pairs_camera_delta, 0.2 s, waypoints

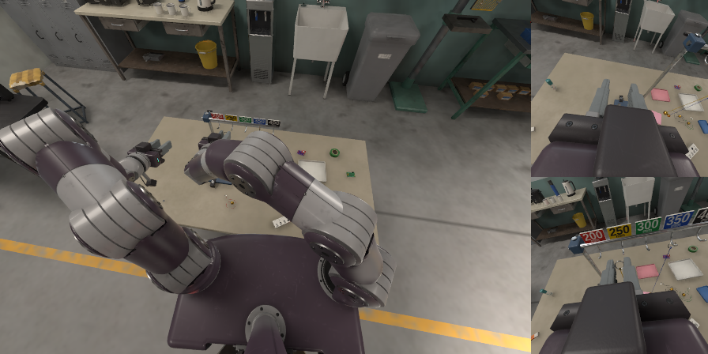R -148 -151 705, 14 -59 79, 99 13 -8, 17. L -393 -125 740, 15 -57 81, 99 14 -8, 36. Base. Camera 1789, 0 -51 -86

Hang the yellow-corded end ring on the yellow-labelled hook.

R: position x=+3 y=-3 z=+4 grip=-6 | L: position x=+0 y=+0 z=+0 | base forward=+0 left=+0 turn_left=+0.0
